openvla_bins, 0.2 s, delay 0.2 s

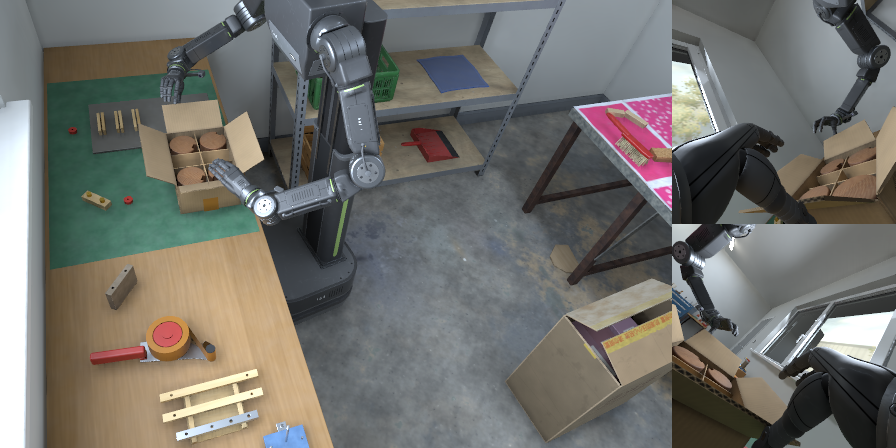R -529 -399 1731, -6 100 -4, 11 -3 -99, 79, tips 12 -10 103, 18 72 108, 3 89 106, -11 79 104, -23 72 92. L -321 -143 1549, -57 -12 81, 44 78 44, 81, tips 13 10 103, 18 -89 104, 3 -90 106, -11 -90 102, -23 -88 86. Base. Camera 1336, 12 -64 -76

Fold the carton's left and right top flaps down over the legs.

136 134 109 134 128 126 255 128 128 128 128 129 127 128 128 128 128 128 128 128 129 127 123 107 130 122 135 131 255 128 128 128 128 128 128 128 128 128 128 128 128 128 128 128 128 128 128
